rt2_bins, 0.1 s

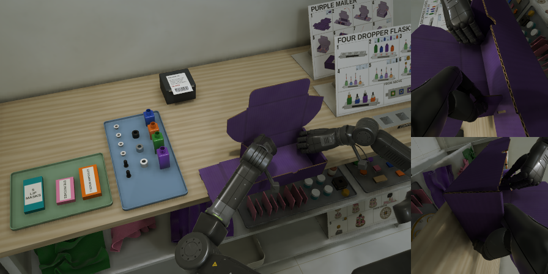R 646 -114 821, 65 1 -76, 0 100 2, 6, tips 14 38 123, 21 59 124, 4 59 124, -13 60 121, -27 60 109. L 640 88 852, 56 15 -82, -33 94 -5, 0, tips 16 -36 124, 17 -49 125, 6 -45 63, -10 -43 56, -22 -42 50. Base. Camera -89 526 1838, 64 -23 -73, -32 -95 2

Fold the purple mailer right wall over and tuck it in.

0 128 128 128 128 125 128 255 128 128 128 128 128 128 128 128 128 128 128 128 128 128 128 128 128 128 128 128 128 255 128 128 128 128 128 128 128 128 128 128 128 128 128 128 128 128 128 128
